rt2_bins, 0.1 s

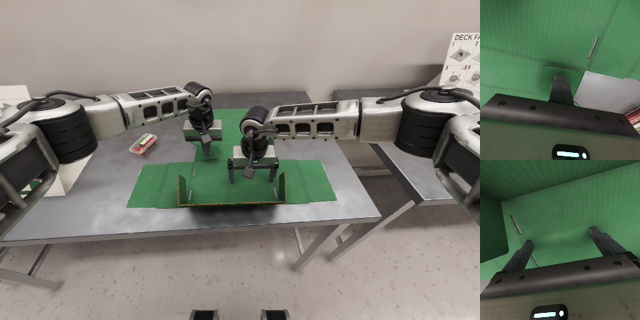R 458 -37 15, 0 0 -100, -3 100 0, 110. L 561 110 23, 1 1 -100, -4 100 1, 0. Base. Head 0 48. Camera 115 -1 479, 67 0 -74, 0 -100 0

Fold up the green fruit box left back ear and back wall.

0 128 128 128 128 128 128 0 128 128 128 128 128 128 254 128 128 128 128 128
